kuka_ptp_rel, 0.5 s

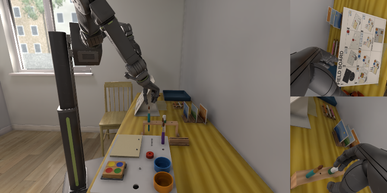R joints 21 112 -74 120 9 2 72, 307 -447 199, 0 0 -100, 95 32 0, 30, tips 12 18 104, 20 60 105, 6 61 105, -8 33 55, -18 33 50. L joints 133 37 -113 128 -84 68 -155, 403 101 440, 6 47 -88, -56 74 36, 81, tips 13 10 103, 18 -89 104, 3 -90 105, -11 -90 102, -24 -88 86. Torso joints 848. Base. Camera 20 -1077 406, 37 89 -25, 92 -38 0

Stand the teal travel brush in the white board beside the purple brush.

R: PTP_REL {A1 0.73, A2 -1.78, A3 -0.59, A4 1.22, A5 -0.14, A6 -2.92, A7 -0.41}
R: GRIP(29.4)
L: PTP_REL {A1 0.02, A2 0.05, A3 -0.01, A4 0.06, A5 -0.01, A6 0.00, A7 0.01}
